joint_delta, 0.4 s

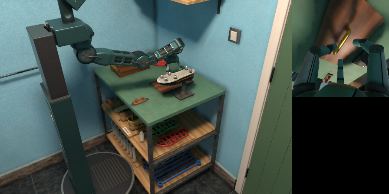R joints 6 63 44 42 -107 96, 657 13 86, 0 0 -100, 2 -100 0, 58, tips 0 -20 153, 40 23 153, -40 23 152. Torso joints 581. Base. Camera -256 -1260 913, 40 73 -55, 86 -51 -5

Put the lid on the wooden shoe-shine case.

R500499497499503497501t500500500i500500500m500500500 B500500500
